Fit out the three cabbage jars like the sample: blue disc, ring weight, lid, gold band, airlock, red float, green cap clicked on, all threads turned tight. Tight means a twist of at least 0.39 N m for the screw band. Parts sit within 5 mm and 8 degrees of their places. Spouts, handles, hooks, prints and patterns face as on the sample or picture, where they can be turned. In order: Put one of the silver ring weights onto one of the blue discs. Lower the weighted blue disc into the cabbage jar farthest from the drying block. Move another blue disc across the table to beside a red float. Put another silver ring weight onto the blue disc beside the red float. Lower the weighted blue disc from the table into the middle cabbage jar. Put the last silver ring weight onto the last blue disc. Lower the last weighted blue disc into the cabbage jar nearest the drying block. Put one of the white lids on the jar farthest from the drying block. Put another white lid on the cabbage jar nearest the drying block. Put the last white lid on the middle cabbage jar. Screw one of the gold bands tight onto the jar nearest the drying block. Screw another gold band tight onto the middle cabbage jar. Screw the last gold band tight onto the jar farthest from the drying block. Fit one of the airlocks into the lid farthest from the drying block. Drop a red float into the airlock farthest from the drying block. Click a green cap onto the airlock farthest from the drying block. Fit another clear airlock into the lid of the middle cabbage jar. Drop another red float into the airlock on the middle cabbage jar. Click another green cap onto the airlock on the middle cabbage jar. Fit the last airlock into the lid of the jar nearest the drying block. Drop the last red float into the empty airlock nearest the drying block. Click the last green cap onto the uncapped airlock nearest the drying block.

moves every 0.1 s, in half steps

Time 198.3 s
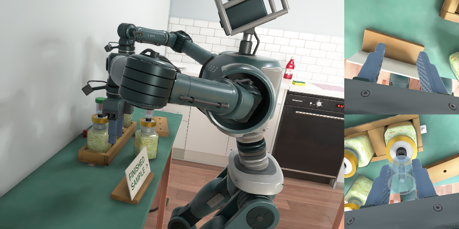C518 R456569537501600500512500599031e509521589 L467586439500600500512500599047e492525369

R500508502
R500518502
R498524500
R498524500500500502500
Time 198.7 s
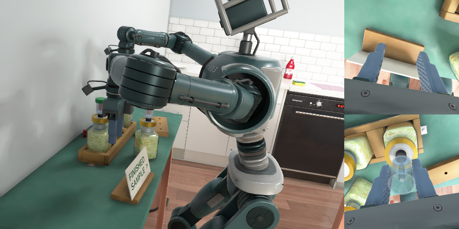C518 R456572537501600500512500599031e509522590 L467586439500600500512500599047e492525369

R498526500
R500528500
R500538500500500498500
R500550500500500496500
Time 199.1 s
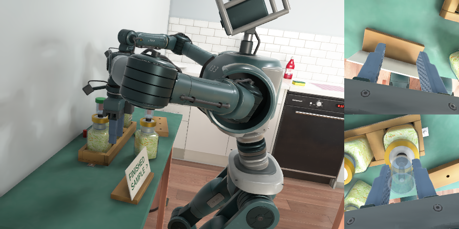C518 R455575537499600500512500599031e509523590 L467586439500600500512500599047e492525369

R502556502500500494500
R502560502
R502552502498500494500
hold
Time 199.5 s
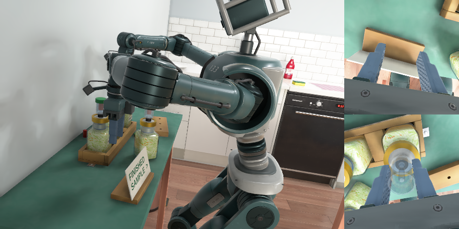C518 R455577537500600500512500599031e509525590 L467586439500600500512500599047e492525369

hold
R502534502500500496500
R502524502500500498500
R500512502
R500504502500500500510
